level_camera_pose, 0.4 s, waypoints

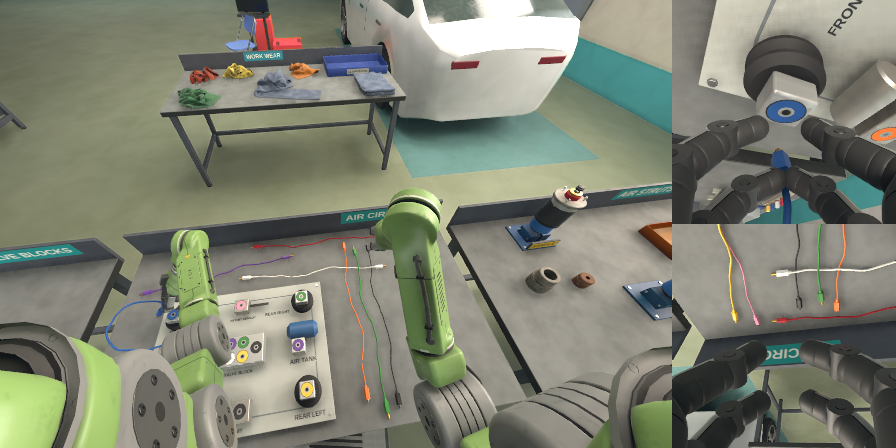R 139 508 355, 9 88 46, -100 8 4, 19, tips 18 -18 147, 18 18 147, -18 17 147, -18 -17 147. L -519 763 288, -47 80 -36, 56 -4 -83, 19, tips 18 18 146, 18 -17 147, -18 -5 145, -18 7 147. Base. Camera 892, 0 78 63, 100 0 0
R535627339509588546400508504019t500500500i500500500m500500500r500500500 L370691322453580464556496417019t500500500i500500500m500500500r500500500 B500500500

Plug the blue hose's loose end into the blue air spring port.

R535627339509588546400508504020 L370691322452580464556496417020m500509497r500487494
